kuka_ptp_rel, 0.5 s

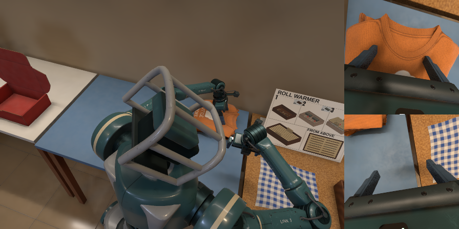R joints 72 40 -62 121 -110 98 49, 437 -117 1003, 32 14 -94, 40 -92 0, 110. L joints 82 9 -90 31 -76 67 -49, 668 89 886, 15 -35 -92, -92 -40 0, 108. Torso joints 389. Base. Camera -206 -237 1808, 53 43 -73, 66 -75 4

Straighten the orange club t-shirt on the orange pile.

L: PTP_REL {A1 -0.17, A2 -1.18, A3 0.46, A4 -2.66, A5 0.60, A6 1.08, A7 -1.89}
L: GRIP(97.6)
